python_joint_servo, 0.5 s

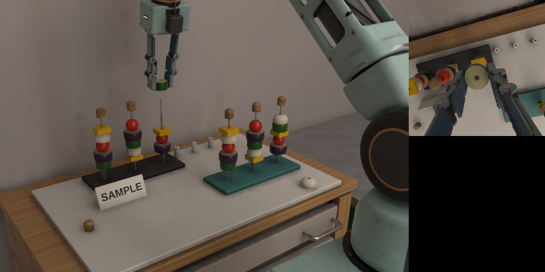R joints -1 42 -3 59 3 68 -5, 698 0 239, 18 1 -98, 6 -100 0, 33. Torso joints 436. Base. Camera -242 476 517, 78 -50 -37, -54 -84 0
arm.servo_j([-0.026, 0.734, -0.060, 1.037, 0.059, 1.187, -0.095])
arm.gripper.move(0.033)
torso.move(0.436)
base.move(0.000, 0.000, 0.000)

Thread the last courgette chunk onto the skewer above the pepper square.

arm.servo_j([-0.028, 0.738, -0.059, 1.102, 0.059, 1.119, -0.095])
arm.gripper.move(0.030)
